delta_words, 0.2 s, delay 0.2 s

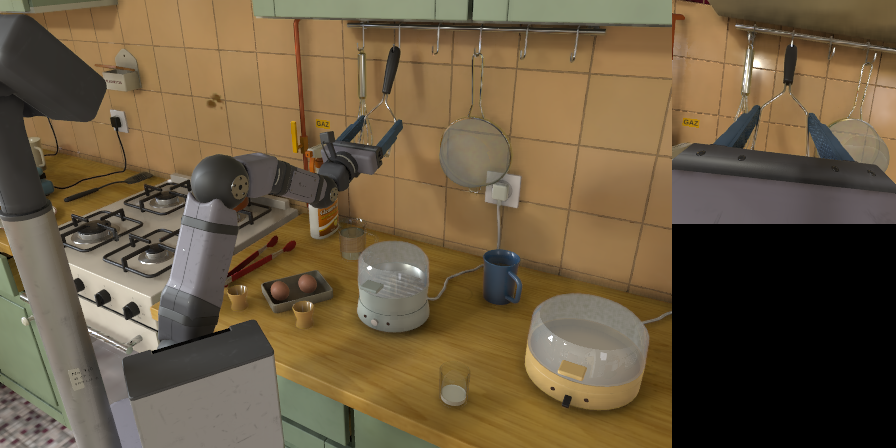R 89 364 1299, 51 -29 81, 85 0 -53, 88. Camera 734, -2 43 90, 100 4 0

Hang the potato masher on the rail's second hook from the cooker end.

R right 27 down 21 away 41 tipaway 13 tipright 8 close 10
